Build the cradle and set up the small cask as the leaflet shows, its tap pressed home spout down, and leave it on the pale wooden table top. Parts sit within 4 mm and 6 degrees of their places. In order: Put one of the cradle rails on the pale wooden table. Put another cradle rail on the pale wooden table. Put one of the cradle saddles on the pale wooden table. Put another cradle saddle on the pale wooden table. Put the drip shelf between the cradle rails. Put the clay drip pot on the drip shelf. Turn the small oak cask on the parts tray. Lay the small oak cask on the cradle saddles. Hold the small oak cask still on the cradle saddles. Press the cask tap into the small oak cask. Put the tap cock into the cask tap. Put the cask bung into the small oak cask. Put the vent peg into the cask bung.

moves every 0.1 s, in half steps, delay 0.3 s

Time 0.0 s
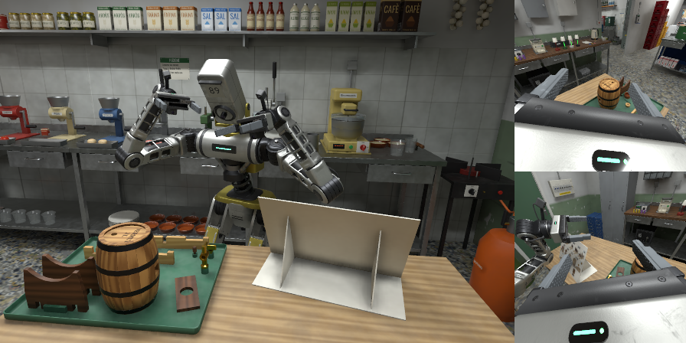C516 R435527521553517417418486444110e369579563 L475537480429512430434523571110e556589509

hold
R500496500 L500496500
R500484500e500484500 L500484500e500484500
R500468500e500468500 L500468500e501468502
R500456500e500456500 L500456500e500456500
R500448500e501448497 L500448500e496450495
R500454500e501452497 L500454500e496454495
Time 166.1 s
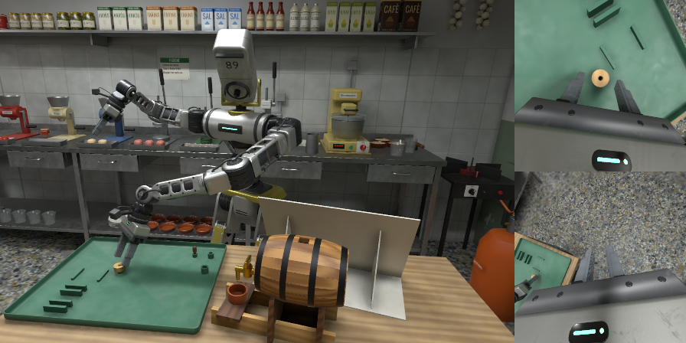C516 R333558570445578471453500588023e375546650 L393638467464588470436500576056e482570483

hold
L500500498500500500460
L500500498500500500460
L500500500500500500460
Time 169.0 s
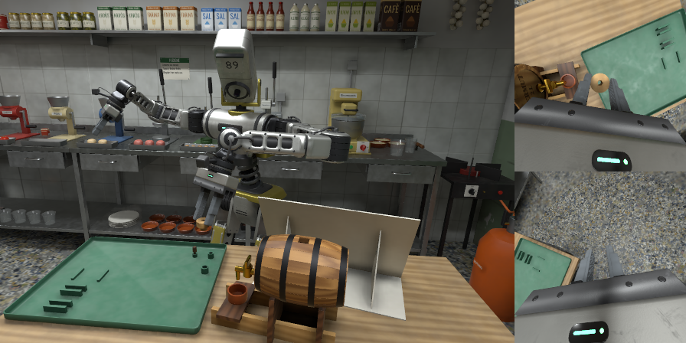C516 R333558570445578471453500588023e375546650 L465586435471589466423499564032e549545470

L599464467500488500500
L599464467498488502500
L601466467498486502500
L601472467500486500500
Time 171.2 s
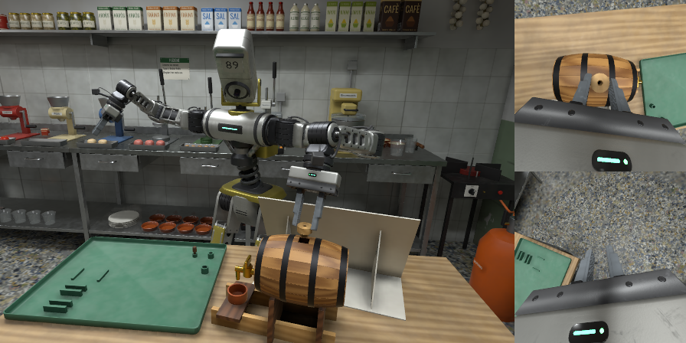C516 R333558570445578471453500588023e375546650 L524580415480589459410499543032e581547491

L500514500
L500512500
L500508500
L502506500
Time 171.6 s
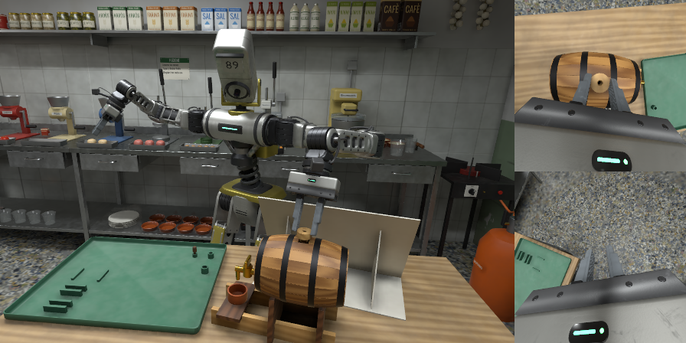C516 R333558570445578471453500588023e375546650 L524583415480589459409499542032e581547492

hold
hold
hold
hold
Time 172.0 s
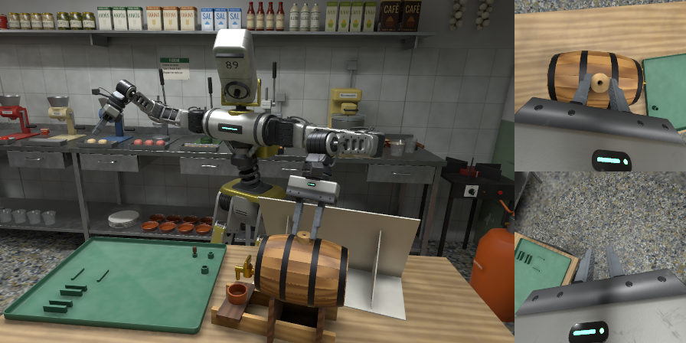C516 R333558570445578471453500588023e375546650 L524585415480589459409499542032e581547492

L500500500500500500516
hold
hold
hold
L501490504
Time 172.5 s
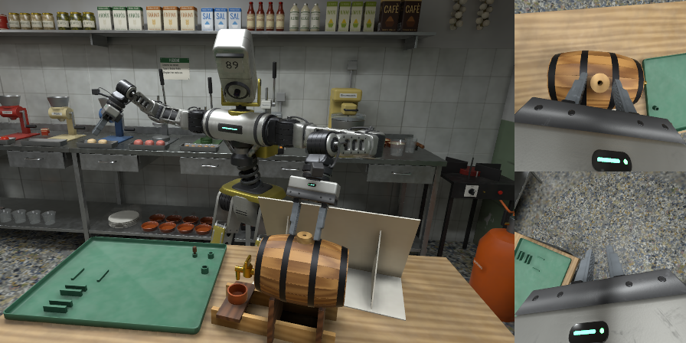C516 R333558570445578471453500588023e375546650 L524585415480589459409499542048e581547492

L503472508
L502454514
L499444520503500504500
L480454535509502511500
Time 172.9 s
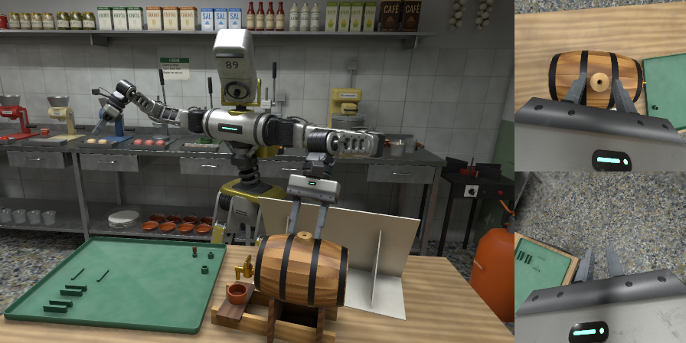C516 R333558570445578471453500588023e375546650 L524584415480589459409499542048e581547492

L451476559517504520500
L429494576523506525500
L422502583530508526500
L418508583531508524484
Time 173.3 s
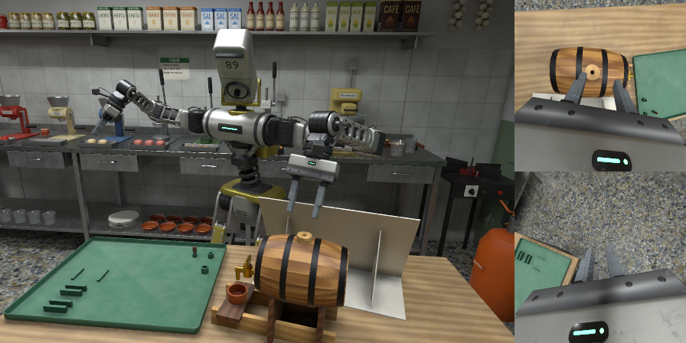C516 R333558570445578471453500588023e375546650 L521574422474589463410492543048e582546493

L418514583531510518500
L418520583532510512500
Re502500500 L420526579533510508500e474494471
Re502500500 L421532577533510502500e465492464
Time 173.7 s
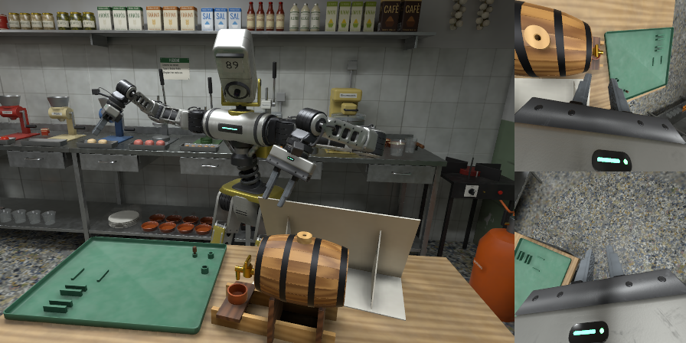C516 R333558570445578471453500588023e375546650 L504574440457589484416467543032e582546493

L423534575529510494500e454496458
L427540572525508491500e446498455
L428542568521504487500
L432544565514500484500
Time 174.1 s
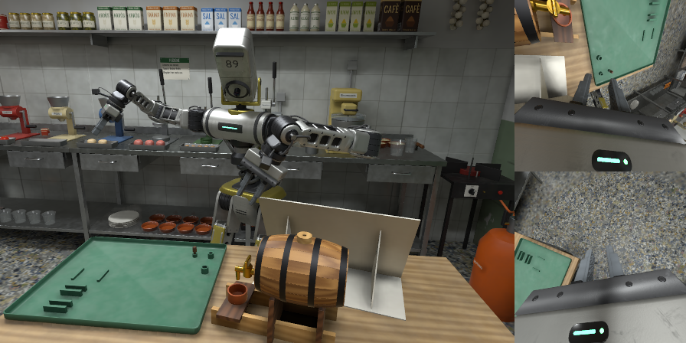C516 R333558570445578471453500588023e375546650 L487581458454588509420454539032e576546487

L436546563506496483500
L445542554500494484500
L455536542496494486500
L459538538490492485500e436494474
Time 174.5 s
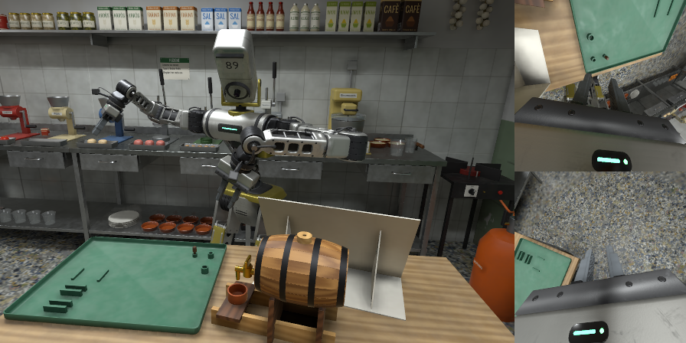C516 R333558570445578471453500588023e374547649 L471590473464591522416458535032e563546477

L455550542484490482500e420492472
L449562545474492483500e402496475
Re502500502 L449572545464494485500
L453576540456496486500e369510487
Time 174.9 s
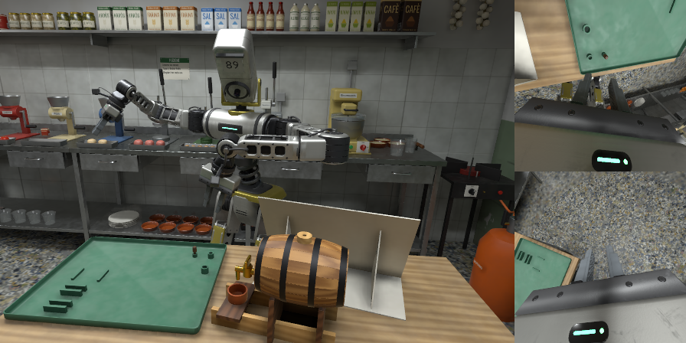C516 R333558570445578471453500588023e374547650 L461599483475596515410471532032e549546470

L456578534452500488500
L467576523459502493500
L477564507473502497500
L487548496488502500500
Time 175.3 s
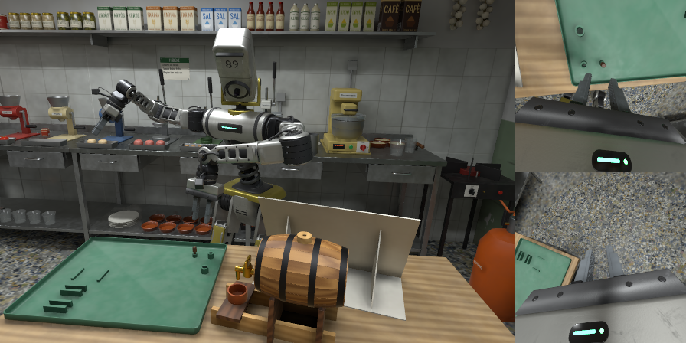C516 R333558570445578471453500588023e375546650 L450616493486598486406492534032e523546466

L495530493
L499516496
L500506498500500500500
hold
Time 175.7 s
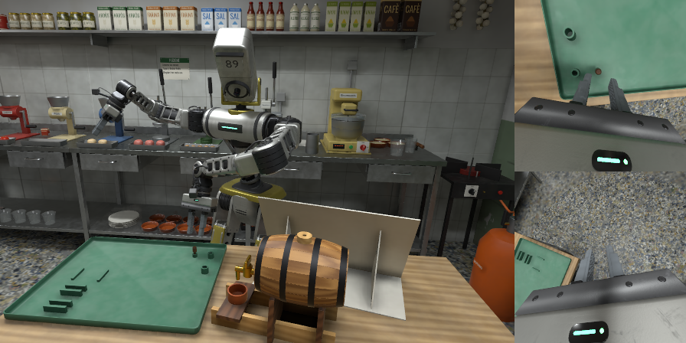C516 R333558570445578471453500588023e375545650 L445628494488594469407500536032e506553468

hold
L500500500
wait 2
L503514496
L505528491
L501536490
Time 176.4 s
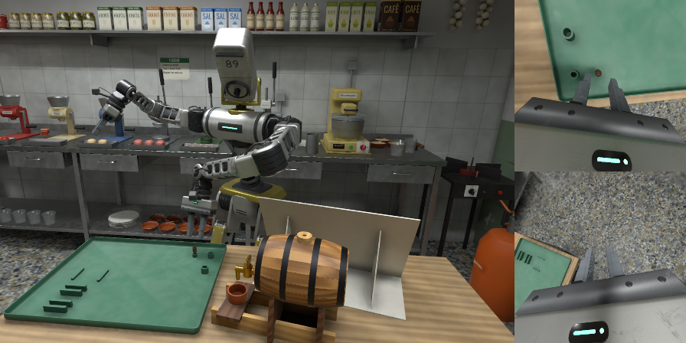C516 R333558570445578471453500588023e375545650 L445630494488594469407500536032e505554469

L497536490
L497528492
L499520492
L497510496
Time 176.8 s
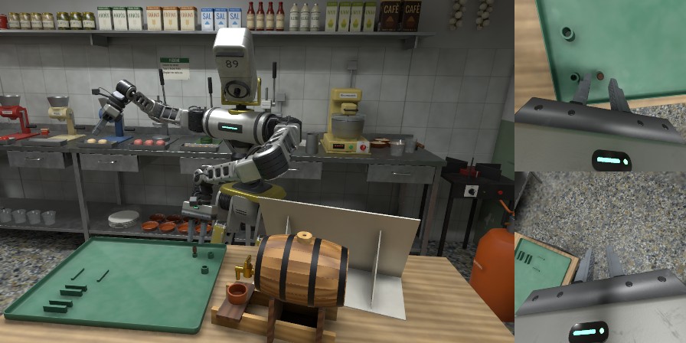C516 R333558570445578471453500588023e375545650 L446635492488594469407500536032e506557469

hold
L500500500
L500500500500500500468
hold
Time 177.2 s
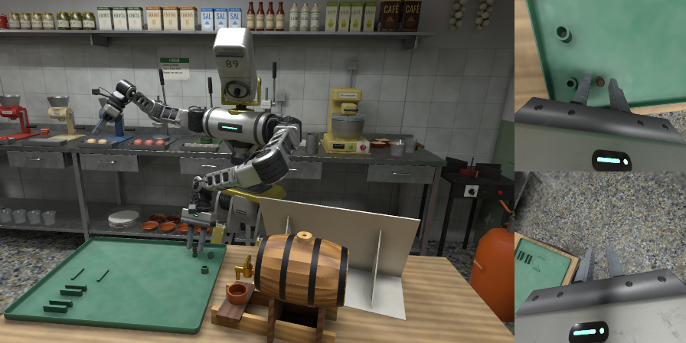C516 R333558570445578471453500588023e375545650 L445640491488594469407500536032e506559469

L500500500
hold
hold
hold
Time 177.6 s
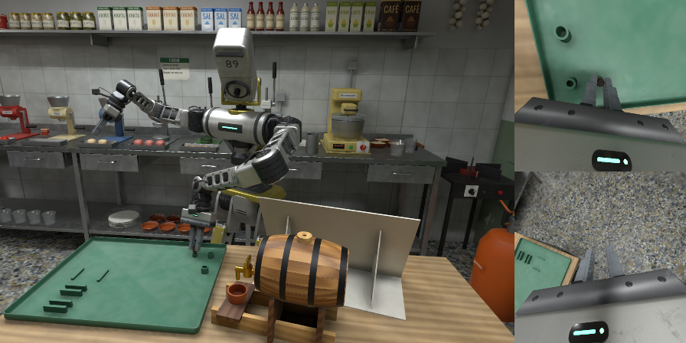C516 R333558570445578471453500588023e375545650 L445640491488594469407500536013e506559469

L500482500
L502462498
L505442491
L514432480
L527432456500502500500
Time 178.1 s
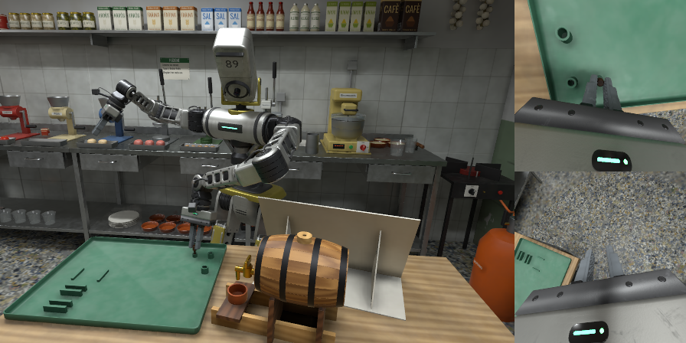C516 R333558570445578471453500588023e375545650 L445637491488594469407500536013e506559469

L538440437
L545444428500502500500e586452495
L546444423500504498500
L548446423502504498500
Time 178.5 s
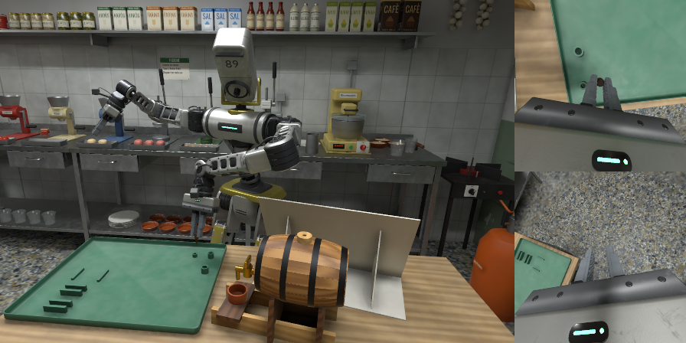C516 R333558570445578471453500588023e375545650 L448624486487594469407500537013e514550467

L548448423
L547454427500502500500
L542460436
L537468445500502500500
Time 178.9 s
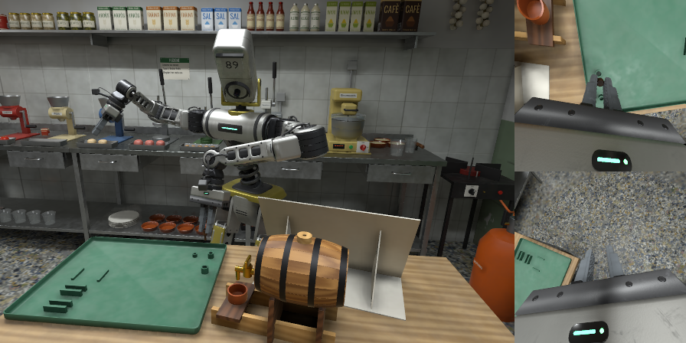C516 R333558570445578471453500588023e375546650 L460610467487595470408500540013e533541467

L536472451500502500500
L546466448500502500500
L559458442500502500500
L569454441500502500500
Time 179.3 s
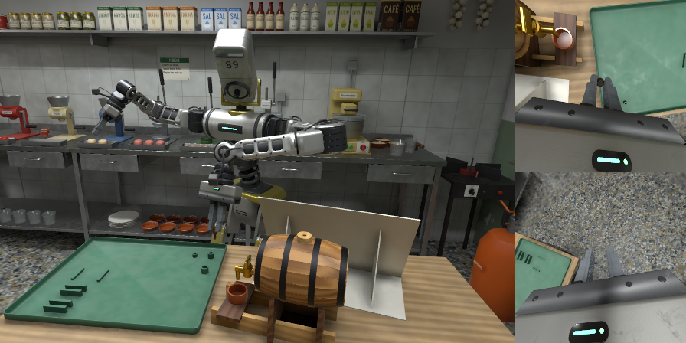C516 R333558570445578471453500588023e375546650 L469602453486595471409499541013e547539470

L573452444e552492529
L576450452500502500500
L581452457500504498500
L583452459
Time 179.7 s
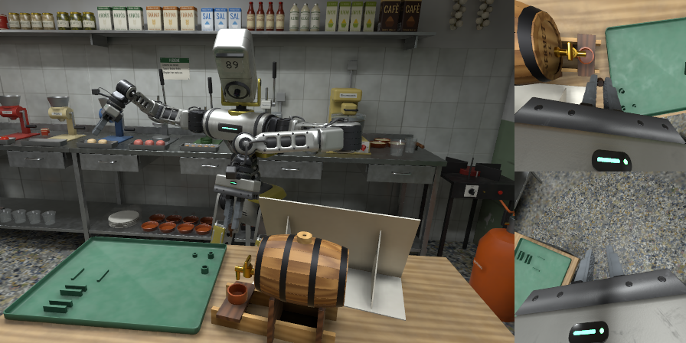C516 R333558570445578471453500588023e375546650 L482592440485595471410499543013e558539475

L583452459500502500500
L583452457
L581454455
L575456454500502498500
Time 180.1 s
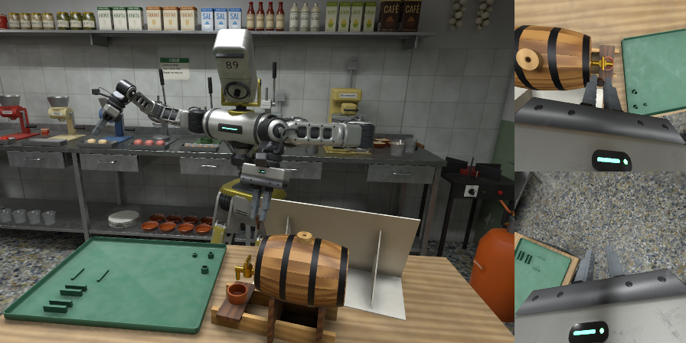C516 R333558570445578471453500588023e375546650 L500581430485595471410499544013e569539481

L568460453
L553474461
L537494473500500500500
L518516486
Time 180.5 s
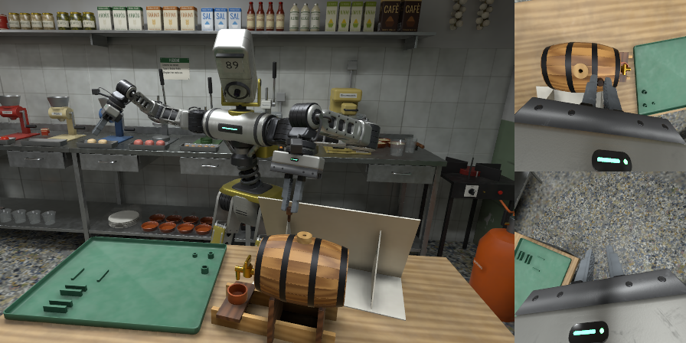C516 R333558570445578471453500588023e375546650 L517571420485595472411499546013e574540485

L505530495
L500526500
L498514500
L500506500
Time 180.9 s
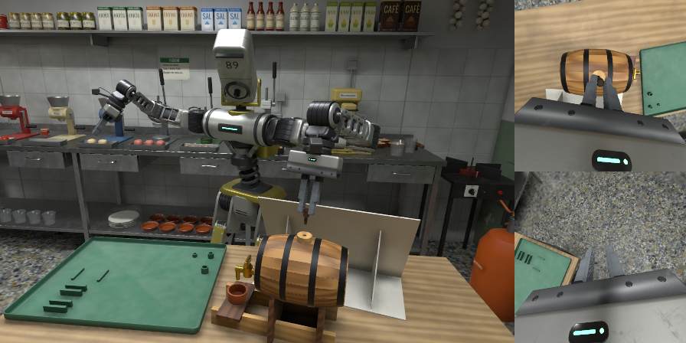C516 R333558570445578471453500588023e375546650 L524572415485595472411499546013e574540485

hold
hold
hold
hold
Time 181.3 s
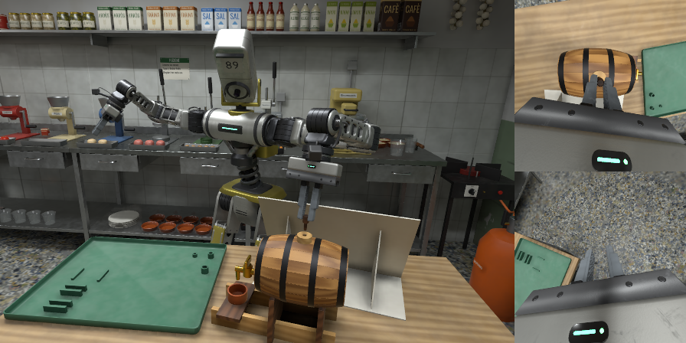C516 R333558570445578471453500588023e375546650 L524574415485595472411499546013e575541486

L498510502498502500500
L498518502
L500520502
L500516500
L500518500
L500522500
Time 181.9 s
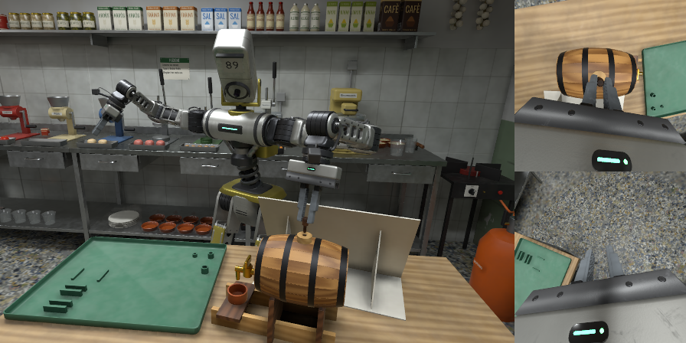C516 R333558570445578471453500588023e375546650 L524576415484595471412499547013e575542486

L500520500
L500514500
L500508500
hold
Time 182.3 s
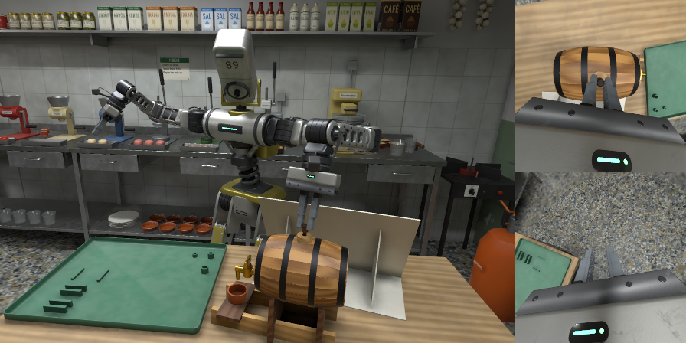C516 R333558570445578471453500588023e375546650 L524581415484595472412499547013e576543487

hold
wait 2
L500502500500500498516
hold
L500502500
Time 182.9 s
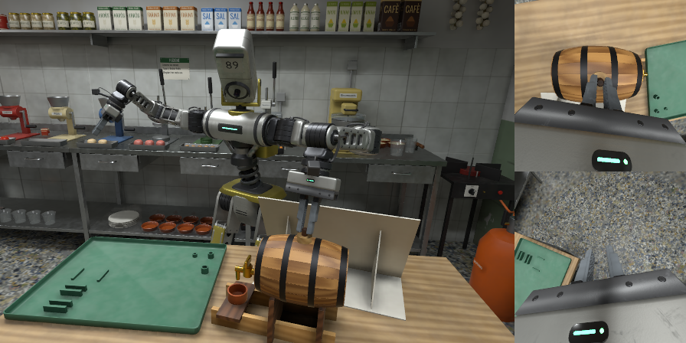C516 R333558570445578471453500588023e375546650 L524583415484594471412500547013e576543487

hold
L500490502
L503474504
L503460506
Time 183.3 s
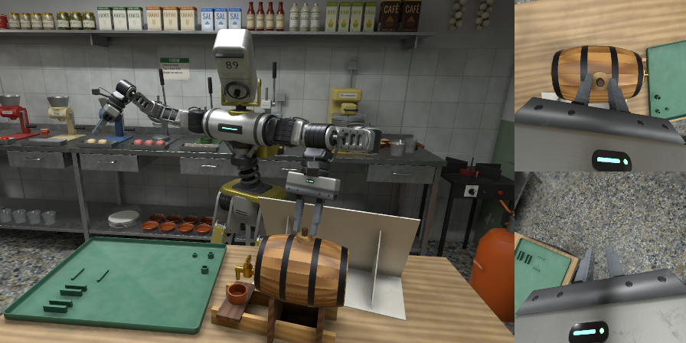C516 R333558570445578471453500588023e375546650 L524583415485595471412500547029e576544487

L503450508e498482502
L504448514e500484502
L503454524
L503462540
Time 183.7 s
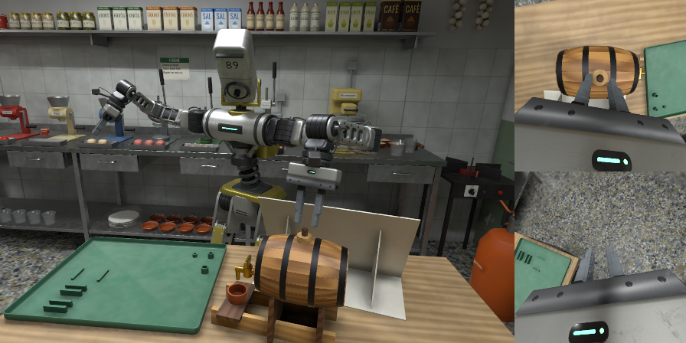C516 R333558570445578471453500588023e375546650 L525576416485595471412500547029e576543487

L502464560
L499470569500500500531
L496478563
L495484557
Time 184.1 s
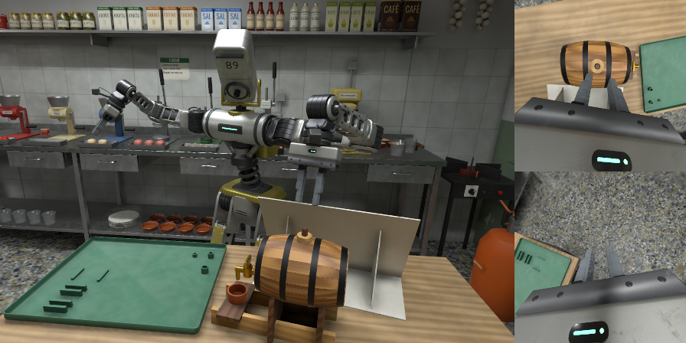C516 R333558570445578471453500588023e375546650 L525566423485595471412500547029e578541489

L497484557
L499484551
L497488537
L499494522
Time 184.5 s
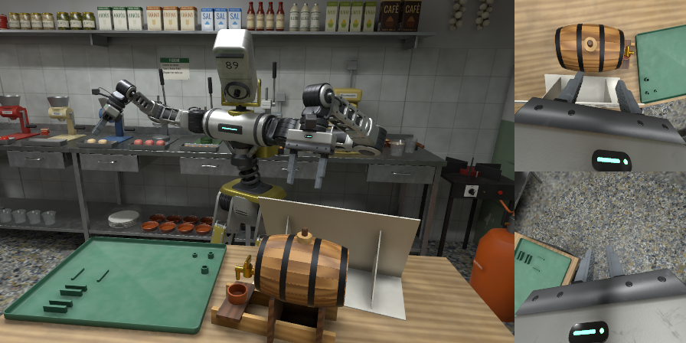C516 R333558570445578471453500588023e375546650 L525562437485594471412501547060e582544493

L499498510
hold
hold
hold
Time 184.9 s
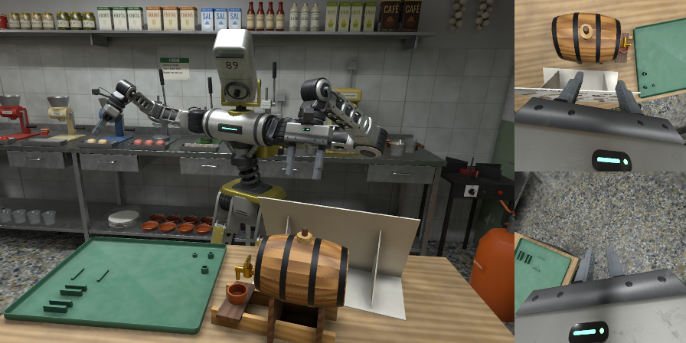C516 R333558570445578471453500588023e375546650 L525559444485594471411501547060e584545495

hold
hold
hold
hold
